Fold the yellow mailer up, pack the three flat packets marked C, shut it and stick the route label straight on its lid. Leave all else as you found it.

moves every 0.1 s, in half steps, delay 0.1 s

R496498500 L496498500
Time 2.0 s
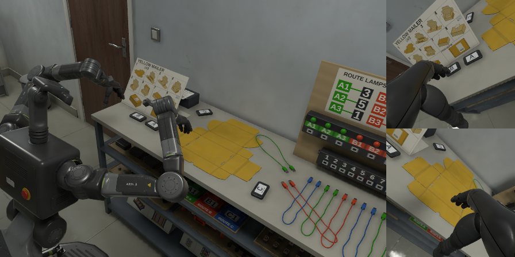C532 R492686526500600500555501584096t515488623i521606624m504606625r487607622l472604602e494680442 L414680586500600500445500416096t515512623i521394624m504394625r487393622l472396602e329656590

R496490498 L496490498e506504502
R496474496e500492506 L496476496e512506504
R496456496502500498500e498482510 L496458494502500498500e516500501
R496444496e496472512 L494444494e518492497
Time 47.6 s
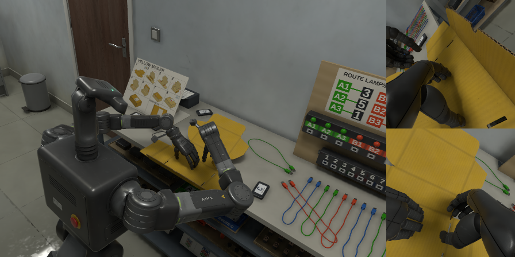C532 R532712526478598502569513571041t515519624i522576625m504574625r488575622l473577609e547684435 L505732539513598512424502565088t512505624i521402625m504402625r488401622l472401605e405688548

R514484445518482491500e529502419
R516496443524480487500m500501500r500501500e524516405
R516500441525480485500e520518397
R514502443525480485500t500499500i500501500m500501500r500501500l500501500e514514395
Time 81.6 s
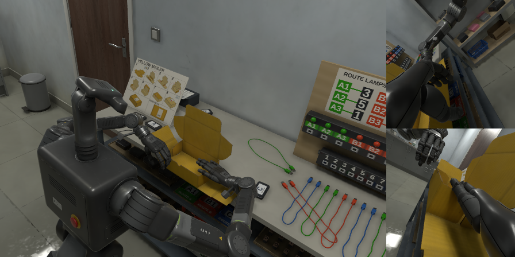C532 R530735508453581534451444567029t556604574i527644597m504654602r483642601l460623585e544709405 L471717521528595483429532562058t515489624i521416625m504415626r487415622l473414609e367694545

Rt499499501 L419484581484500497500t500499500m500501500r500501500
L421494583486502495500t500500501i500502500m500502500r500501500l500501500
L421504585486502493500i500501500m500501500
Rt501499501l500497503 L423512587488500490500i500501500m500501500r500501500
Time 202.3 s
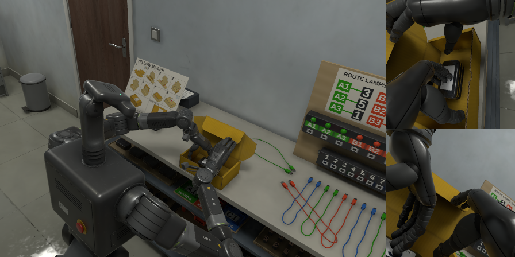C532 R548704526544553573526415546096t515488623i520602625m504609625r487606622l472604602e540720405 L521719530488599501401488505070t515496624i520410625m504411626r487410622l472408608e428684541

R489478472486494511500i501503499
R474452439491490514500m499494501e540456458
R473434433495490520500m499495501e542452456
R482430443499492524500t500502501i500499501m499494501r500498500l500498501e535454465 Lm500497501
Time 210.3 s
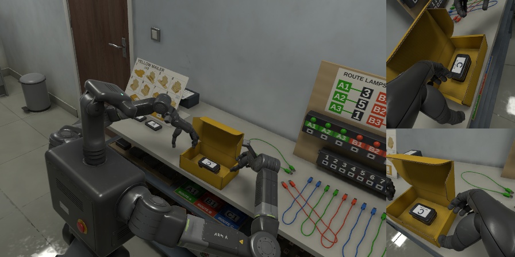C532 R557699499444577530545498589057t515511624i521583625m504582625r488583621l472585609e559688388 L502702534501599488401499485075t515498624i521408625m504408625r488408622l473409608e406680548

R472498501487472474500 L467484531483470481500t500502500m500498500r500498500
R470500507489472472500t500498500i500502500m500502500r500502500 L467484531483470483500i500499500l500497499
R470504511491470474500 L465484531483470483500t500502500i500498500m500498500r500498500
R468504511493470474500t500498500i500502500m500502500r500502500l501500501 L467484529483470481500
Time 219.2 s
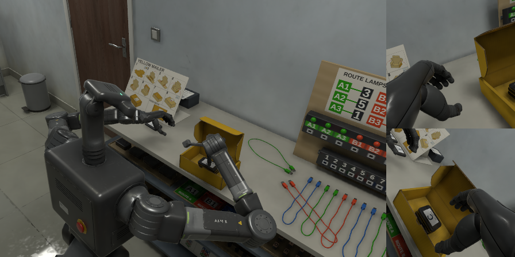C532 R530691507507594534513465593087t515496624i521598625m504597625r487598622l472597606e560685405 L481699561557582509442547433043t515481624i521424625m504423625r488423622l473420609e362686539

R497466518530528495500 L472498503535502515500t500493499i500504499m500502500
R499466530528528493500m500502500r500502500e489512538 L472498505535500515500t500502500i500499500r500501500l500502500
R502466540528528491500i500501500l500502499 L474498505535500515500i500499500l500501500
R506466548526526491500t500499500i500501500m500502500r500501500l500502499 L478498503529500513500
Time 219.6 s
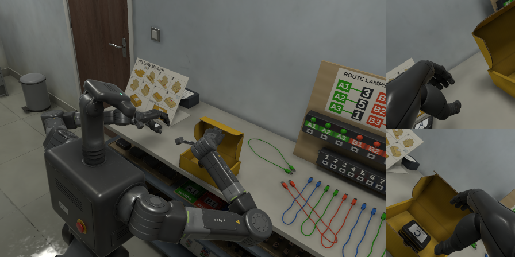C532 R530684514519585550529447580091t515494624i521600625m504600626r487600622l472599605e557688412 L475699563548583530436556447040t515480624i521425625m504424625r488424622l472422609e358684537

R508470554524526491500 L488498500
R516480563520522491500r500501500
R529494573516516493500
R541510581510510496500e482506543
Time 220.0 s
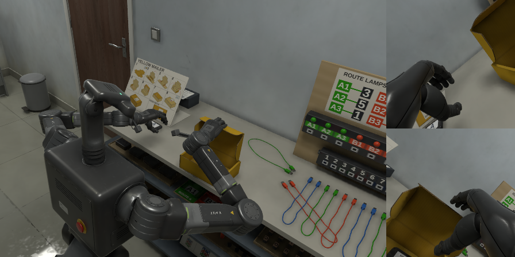C532 R533679525531577556536436567093t515493624i521601625m504601626r487601622l472601604e554690422 L473699563545582535435557450042t515481624i521425625m504425625r488424622l472422609e357683537

R549522588e483500539
R545522574
R525510539
R508502508
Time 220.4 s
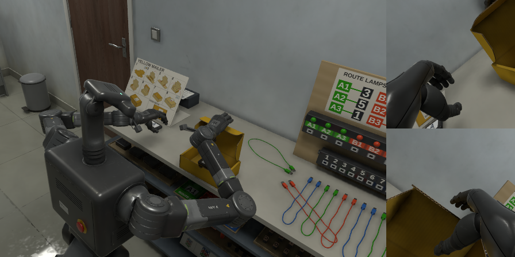C532 R542684542534575557538434565093t515493624i521601625m504601626r487602622l472601604e550691431 L474699564545582534435557450042t515481624i521425625m504425625r488424622l472422609e357683537

hold
hold
R500498498
hold
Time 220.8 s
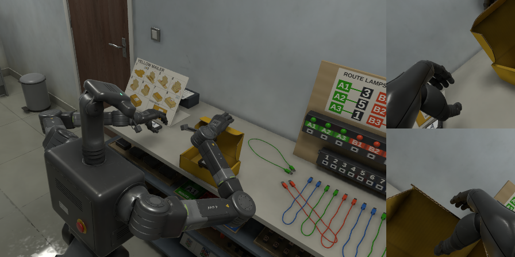C532 R542683542534574558537433564093t515493624i521601625m504601626r487602622l472601604e550691431 L474699563545582535435557450042t515481624i521425625m504425625r488424622l472422609e357683537

hold
R502496496
hold
hold
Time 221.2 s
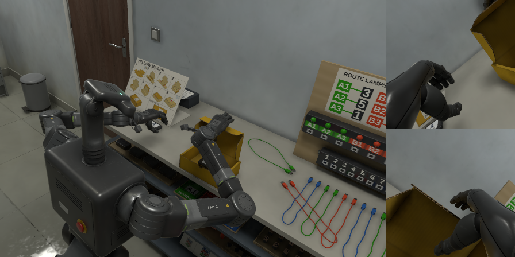C532 R542683542534574558537433564093t515493624i521601625m504601626r487602622l472601604e550691431 L474699564545582534435557450042t515481624i521425625m504425625r488424622l472422609e357683537

hold
R502522500
R502542500
R491542486
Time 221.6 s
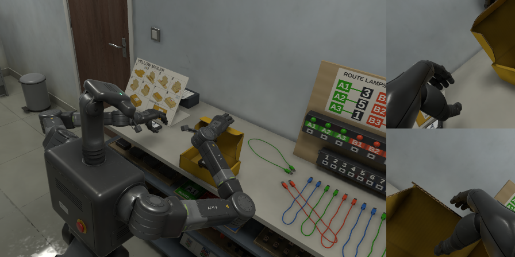C532 R543686542534574558537433564093t515493624i521601625m504601626r487602622l472601604e549692430 L474699563546582534435557450042t515481624i521425625m504425625r488424622l472422609e357683537

R477524467500500500500
R464514451496500502500
R462512447488500506500e509500482
R460514445482500511500e510492488
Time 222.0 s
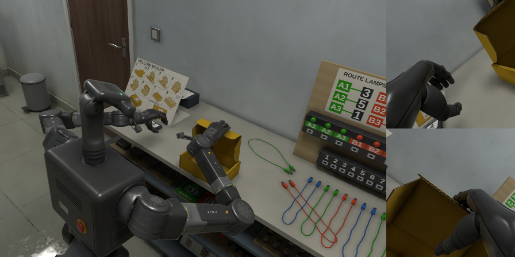C532 R538691536533575557538434565095t515493624i521604624m504601626r487602622l472601604e549697427 L474699563546582534435557450042t515481624i521425625m504425625r488424622l472422609e357683537

R462514447478500513500i500495502
R464516451473500515500i501494502
R468514457469500517500i501491503m500499500r500499500
R473512463467500517500
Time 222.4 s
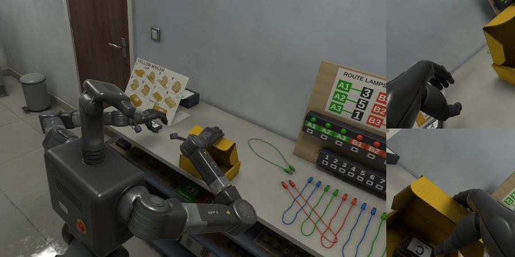C532 R530693526526585545543448574096t515493624i521606624m504601626r487602622l472601604e550695425 L474699563545582534435557450042t515481624i521425625m504425625r488424622l472422609e357683537

R477512469467498519500t500503500i500492503m501500500r500497500l500498501
R483504479471498517500t500509502i500494502m500499500r500495500l500496502
R489500486475500515500t501520503i499489502m500496500
R494500490478500511500t501530501i499483502m500492500
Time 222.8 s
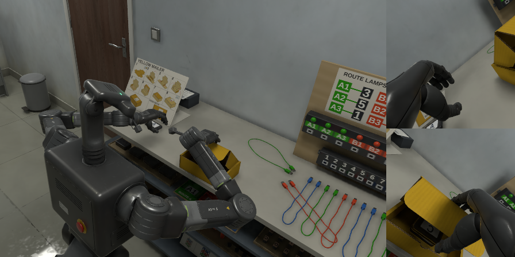C532 R525696520515595526548470583086t515499626i521600626m504600625r487597622l472598606e550692429 L474699564545582534435557450042t515481624i521425625m504425625r488424622l472422609e357683537

R498500494484500509500t501530499i499483502m500492500
R500498496488500506500t500513499i500491501m500497500
R502498498492500504500t501511495i500479496m500481499r500495500l500496502
R502498500494500504500t500505496i500484496m500484499r500489500l500491503
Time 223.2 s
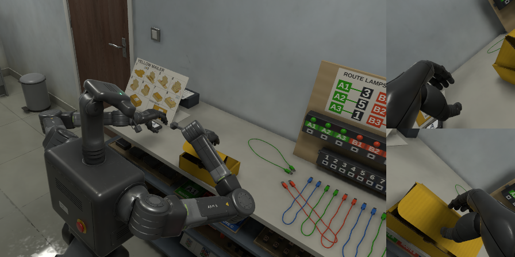C532 R524696519509598516549482585047t516527626i520586628m504592626r487596622l472597606e549690432 L474699564545582534435557450042t515481624i521425625m504425625r488424622l472422609e357683537

R502500502496500502500t500500497i500492498m500489499r500488500l500491502
R502498502496500502500t499492501i500502500m500501500r500494500l500496501e502490504
R502498500496500502500t499489501i501501500m500500501r500494500l500496500
R502498500496500502500t499483502i501506500m500505501r500499500l500498500
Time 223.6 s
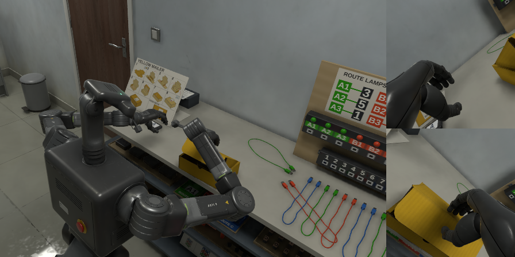C532 R525696520507599512550486586038t515524624i521577625m504579625r487583622l472587609e549688434 L474699563545582534435557450042t515481624i521425625m504425625r488424622l472422609e357684537

R502500500496500502500t500484501i500510500m500507500r500503500l500501500
Ri500510500
R500498498i500506500l501501500
R500498498i500503500l501501500
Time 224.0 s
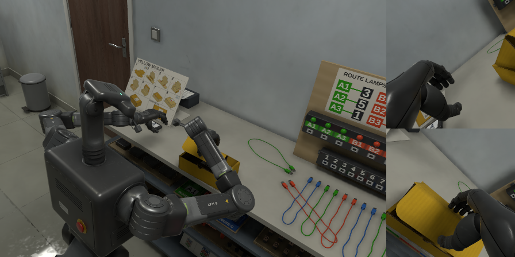C532 R525696520506599511550488586062t515509625i521587625m504585625r487586622l472588609e549687435 L474699564545582534435557450042t515481624i521425625m504425625r488424622l472422609e357683537

Ri500501500
Ri500499500
R502504498504498498500i500498500
R504520500514498491500i500497500
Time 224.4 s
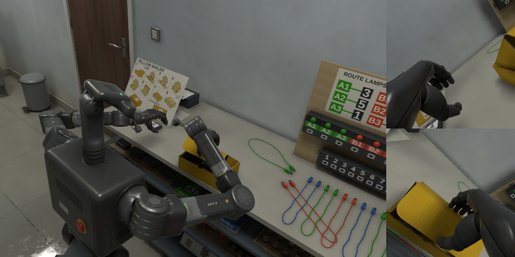C532 R525696520506599511550487586064t515508625i521588625m504586625r487586622l473589609e549687435 L474699563545582534435557450042t515481624i521425625m504425625r488424622l472422609e357683537

R508534502522498489500
R510540508522498489500
R514540511516498491500i500498501
R513538514512500494500
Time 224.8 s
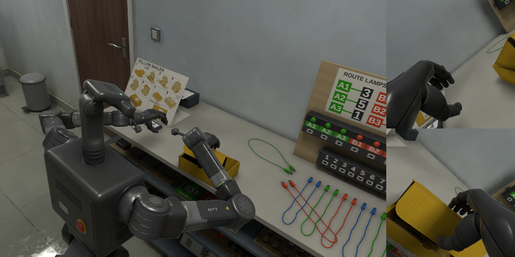C532 R527703523514596525546472584064t516507625i521587625m504586625r487586622l473589609e549694429 L474699563545582534435557450042t515481624i521425625m504425625r488424622l472422609e357684537

R508538508508500496500t499501500i500498500
R500534496506500496500i500501500l500499500
R496528488504500498500t500507500i500499500m500498500r500496500l500495500
R496518490t500508500i500498500
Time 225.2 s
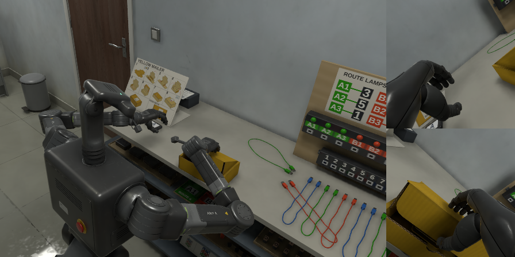C532 R527709523516594529546467582065t515507624i521588626m504587625r487585622l473586609e549699425 L473699563546582534435557450042t515481624i521425625m504425625r488424622l472422609e357683537

hold
Rt500505500i500496500m500496500
Rm500497500
Rt500504500i500498500
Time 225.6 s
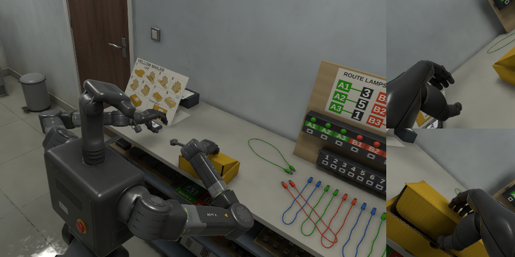C532 R527710523516594530546466582062t515509625i521587626m504587625r487582622l473584609e549700425 L474699563545582534435557450042t515481624i521425625m504425625r488424622l472422609e357683537

R500504494t500502500i500499500m500499500
R498508492t500499500i500501500m500501500
R498510490498500502500i500501500m500501500r500501500l500501500
R498508490496500502500
R498508490492500504500t499500500r500501500l500502500
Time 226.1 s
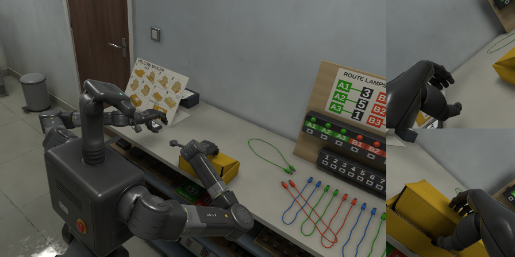C532 R527711522516594529546467582067t516507625i521590625m504589625r487583622l473584609e548700424 L474699564545582534435557450042t515481624i521425625m504425625r488424622l472422609e357683537

R496510490490500506500t500499500i500501500m500501500r500503500l500503500
R496512488488500506500t500491500i500507500m500507500r500513500l500508499
R494516488486500507500t500496500i500503500m500502500r500507500l500504500
R496520490488500506500t500493500i500507500m500506500r500508500l500506498
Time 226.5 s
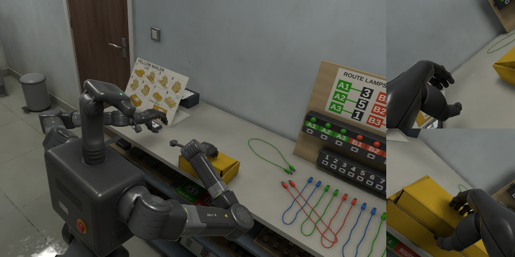C532 R526714520513596523546474585078t515502625i521595625m504595625r487592622l472591608e548700425 L474699563545582534435557450042t515481624i521425625m504425625r488424622l472422609e357684537

R498526494i500506500l500506498e500502498
R500528496496500502500i500504500
R500526496i500498500
R500518498i500495500m500500501
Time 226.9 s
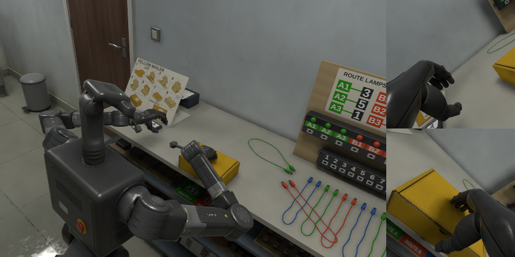C532 R525718519511598519547478585087t515498625i521601625m504599624r487597622l472597606e548701424 L474699563546582534435557450042t515481624i521425625m504425625r488424622l472422609e357683537

hold
R502498496i500497500m501498502
R500478494498500502500i500497500m501497502
R489468484506500500500
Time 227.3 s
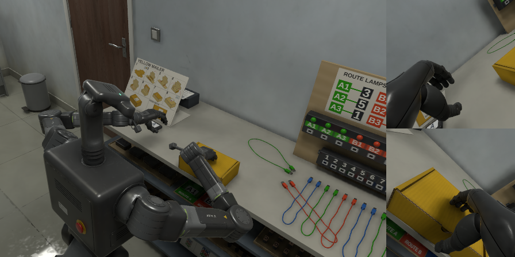C532 R525718519511597520547477585086t515497625i521597625m504601625r487597622l472597606e548701424 L473699563546582535435557450042t515481624i521425625m504425625r488424622l472422609e357684537

R477466467514500493500i500500501m500497500
R468476453518500489500i500501500
R466482449520500489500
R475490465514500493500
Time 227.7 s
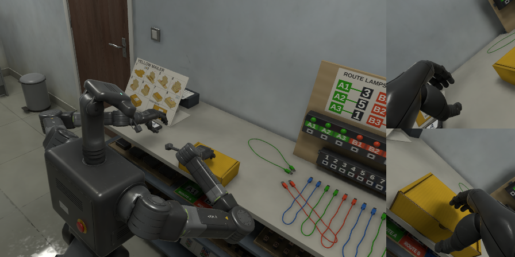C532 R521713514515595527546469583083t515497625i521596626m504596626r487597622l472597606e549702421 L474699564546582534435557450042t515481624i521425625m504425625r488424622l472422609e357683537

R489496484506500496500
hold
R500500500500500500500
hold
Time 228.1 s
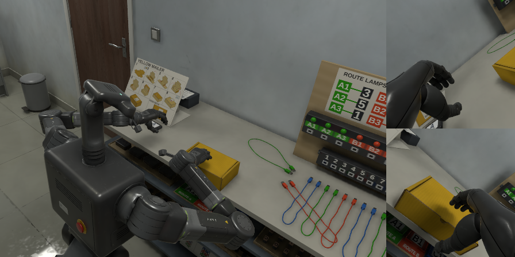C532 R518711510519593533545462581083t515497625i521596625m504596626r487597622l472597606e549704419 L474699563545582534435557450042t515481624i521425625m504425625r488424622l472422609e357683537

R504490494t500497500i500503501m500503500r500503500l500502499e506488498
R511470484i500503501
R521454475t500496500i500504500m500504500r500504500l500503499
R531454469498502502500
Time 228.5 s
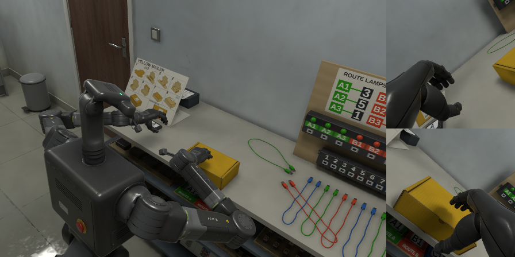C532 R519708508518593533545462581089t515494625i521599626m504599626r487599622l472599605e551700417 L474699564546582534435557450042t515481624i521425625m504425625r488424622l472422609e357683537

R545460466496506502500t500498500i500502500m500503500r500503500l500502499
R561470464496510504500
R575482459494514506500t500499500i500501500m500502500r500502500
R588490455492516508500t500499500e522474437
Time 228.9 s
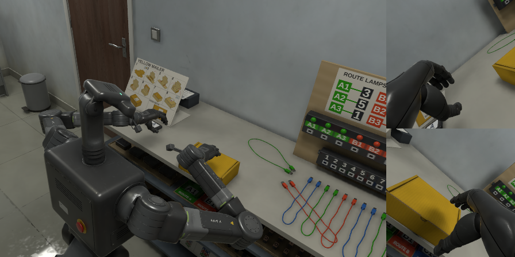C532 R529701502518594530550465580094t515492624i521601626m504602626r487603622l472601604e555696409 L474699564546582534435557450042t515481624i521425625m504425625r488424622l472422609e357683537

R592492454492516508500t500498499i500503499m500502499r500501500l500501499e520472435
R594492456492518506500e516474437
R594494454490518506500r500502500l500502499
R594494454490518506500t500499500
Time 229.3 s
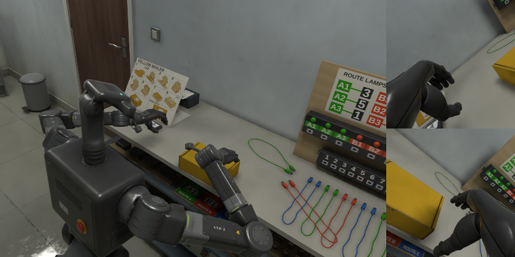C532 R548700493516596522561473575096t515490624i521604625m504604625r487604622l473600605e558691396 L474698563546582535435557450042t515481624i521425625m504425625r488424622l472422609e357683537

R592494454492518508500t500498500i500501500m500502501l499504498
R592494456492518508500
R594494454490518506500i500501499m500502500r500501500
R592494456490518506500t500499500
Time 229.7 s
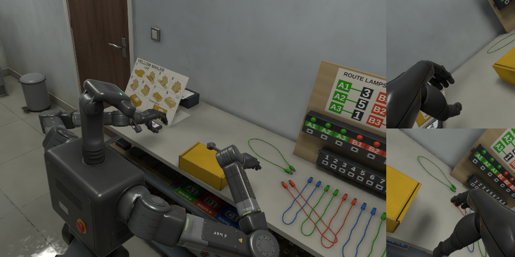C532 R567699483512598514571481568096t515489623i521604625m504606626r487606622l472604602e559687387 L474699563545582534435557450042t515481624i521425625m504425625r488424622l472422609e357683537

R579494463492516506500
R545494478
R512496492
R498498498
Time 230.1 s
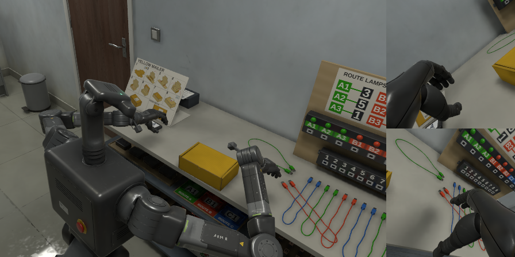C532 R580699477510599509577487562096t515488623i521601626m504607625r487607622l472604602e560685385 L474699563545582535435557450042t515481624i521425625m504425625r488424622l472422609e357683537

hold
hold
B505501506
B515503519
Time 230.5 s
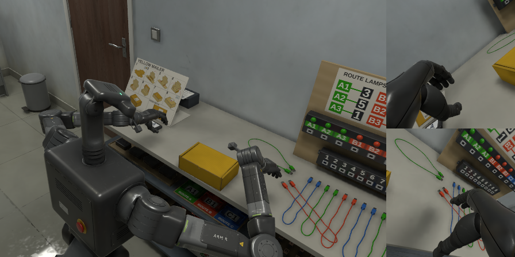C532 R580698477510599509577487562096t515488623i521601626m504607625r487607622l472604602e560685386 L474699563545582535435557450042t515481624i521425625m504425625r488424622l472422609e357683537

B527506535
B538509549
B547511560
B552513568
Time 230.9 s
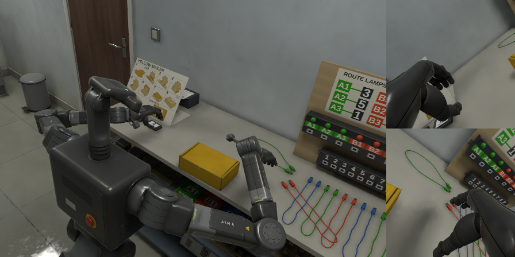C532 R579698498509599510571486569096t515488623i521601626m504607625r487607622l472604602e568685405 L466698575542582539440557445042t515481624i521425625m504425625r488424622l472422609e352684539

B556514573
B555514572
B553513569
B547512561
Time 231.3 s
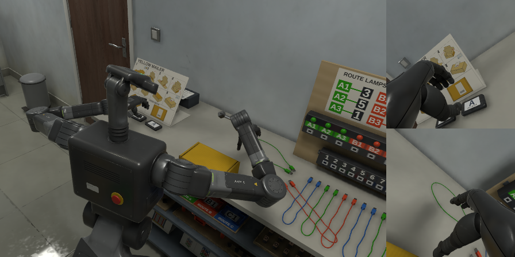C532 R572699549507599511555487582096t515488623i521601626m504607625r487607622l472604602e579685455 L445699600533582546452557433042t515481624i521425625m504425625r488424622l472422609e341683541

B539509551
B527506536
B515504520
hold
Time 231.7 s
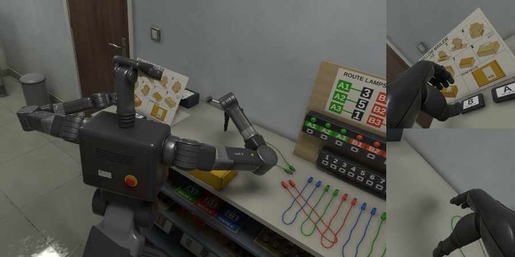C532 R558699586505599512541487590096t515488623i521601626m504607625r487607622l472604602e580685494 L424699617526582551464557426042t515481624i521425625m504425625r488424622l472422609e331683540

hold
hold
hold
hold
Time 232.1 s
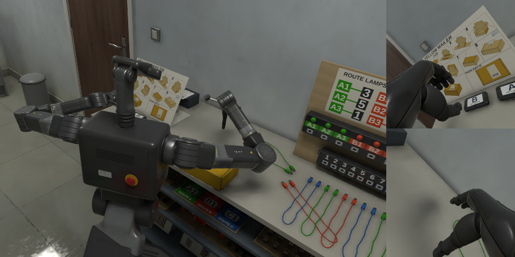C532 R557698586505599513541486590096t515488623i521601626m504607625r487607622l472604602e580685494 L423698615525582551464557426042t515481624i521425625m504425625r488424622l472422609e331683541

hold
hold
hold
R536516493498502502500
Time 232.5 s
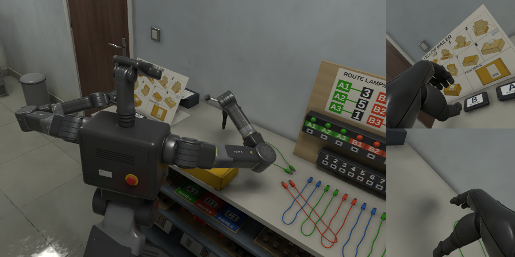C532 R557699587505599512541487590096t515488623i521601626m504607625r487607622l472604602e580685495 L424699616525582551464557426042t515481624i521425625m504425625r488424622l472422609e331683541

R572536491494502502500
R596550488492502502500
R594546488492502504500
R592546489492504504500
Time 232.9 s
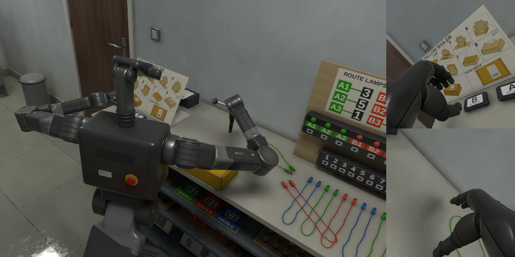C532 R571706585504600508542491590096t515488623i521601626m504607625r487607622l472604602e583685487 L424699616525582551464557426042t515481624i521425625m504425625r488424622l472422609e331683541

R590546491492504502500
R584548491494502502500
R574550493494502502500
R556554498
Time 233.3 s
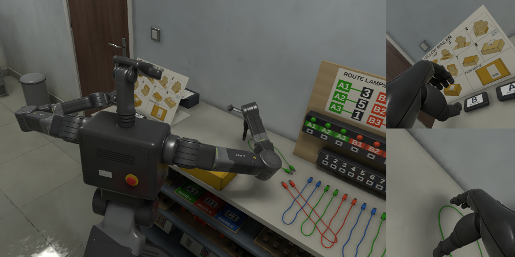C532 R589716583501600503544497590096t515488623i521601626m504607625r487607622l472604602e583685483 L424699616525582551464557426042t515481624i521425625m504425625r488424622l472422609e331683541

R536556503
R522554505
R512548504
R504540502500500500500
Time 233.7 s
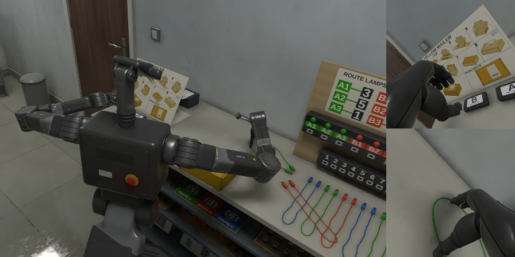C532 R596728584500600501544499590096t515488623i521601626m504607625r487607622l472604602e582689483 L424699616525582551464557426042t515481624i521425625m504425625r488424622l472422609e331683541

R502530502t500501500i500503499m500498500r500499500l500499500
R506516508
R511504514t500503501i500502500m500497500r500498500l500499501
R513498520r500498500
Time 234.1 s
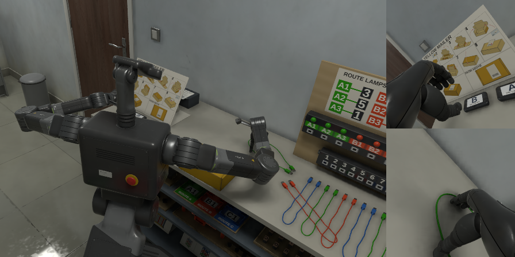C532 R598733585500600501545499590096t515489623i521602626m504605625r487606622l472603603e581691485 L424699616525582551464557426042t515481624i521425625m504425625r488424622l472422609e331683541

R517498521t500503501i500499500m500497500e495496524
R517498521t500506502i500498501r500498500l500498501
R517498519t500515503i500493502m500496501r500493500l501495503
R515498519t500524503i500488503m500494501
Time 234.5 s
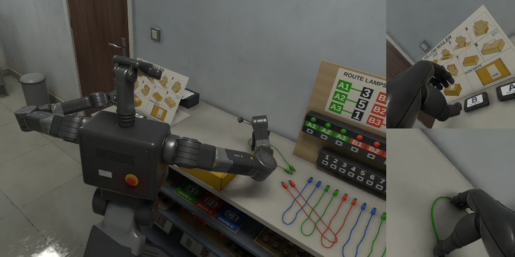C532 R601733589500600501545499590093t515493625i521601626m504601625r487603622l472601604e580690490 L424699616525582551464557426042t515481624i521425625m504425625r488424622l472422609e331683541

R517500519t501534501i499484503m500491501
R519502519t502535497i499483501m500491500
R517504521t501528495r500499500l500499501
R519506521t502524492i500485497m500487499r500496500l500497502
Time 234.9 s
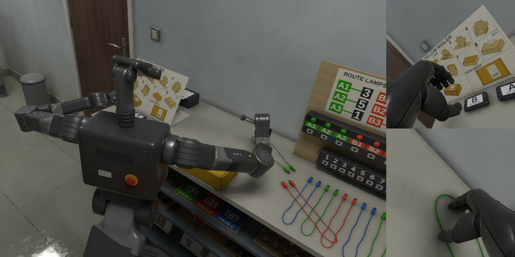C532 R604733593500600501544499590042t516529626i520580629m505591626r487597622l473598606e578690495 L423699616525582551464557426042t515481624i521425625m504425625r488424622l472422609e331683541

R519504521t499478499i501507497m499491499r500486500l500486503
R519504519t498467502i501516497m499500500r500492500l500493503
R517502519t497481502i501504498m500491500r500484500l500491502
R517504515t497484501i500498499m500496500r500492500l499495500
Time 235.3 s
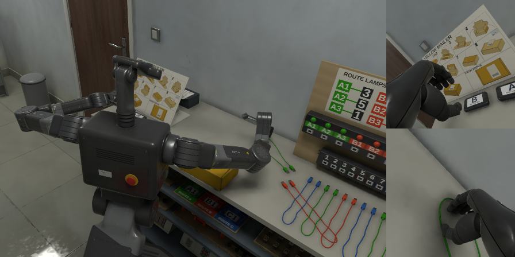C532 R608732599500600502544498590046t517523624i521584625m504583626r487586622l472588609e576690502 L424699616525582551464557426042t515481624i521425625m504425625r488424622l472422609e331683541

R516504511t497483500i499500500m500501500r500499499l500497500 L500498498
R510494504t496479499i500509501m500511500r500510499l500508498
R504484492t495488500i500502501m500503500r500503500l500502499
R499470486t497491499i500504500m500505500r500505500l500503499
